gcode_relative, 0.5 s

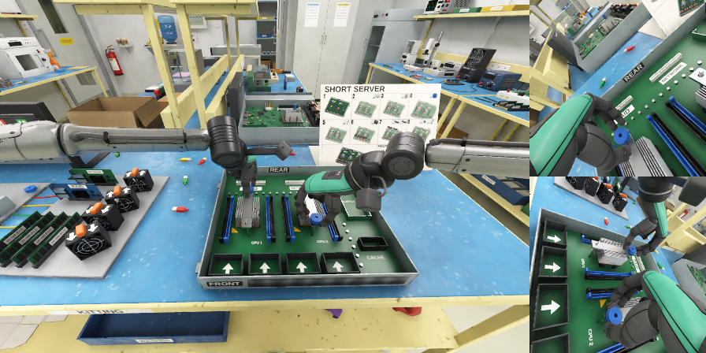R 461 -112 82, -1 1 -100, 58 82 1, 31, tips 15 23 125, 24 69 125, 7 69 125, -10 40 65, -21 39 58. L 561 45 84, 1 0 -100, -100 9 -1, 31, tips 15 -24 124, 24 -70 126, 6 -69 125, -10 -41 63, -22 -40 56. Base. Camera 158 0 434, 79 0 -61, 0 -100 0

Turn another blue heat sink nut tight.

T1 G91 G1 X-1.1 Y-4.4 Z-1.5 A-0.5 B-0.4 C52.2 S30.6
T1 M100 (middle) 0.0 0.9 1.0
T1 M100 (little) -0.5 0.5 1.3
T2 G91 G1 X0.7 Y0.8 Z-1.0 A-0.2 B0.2 C51.8 S29.8
T2 M100 (ring) 0.1 -0.1 2.7
T2 M100 (little) -0.2 0.2 1.6
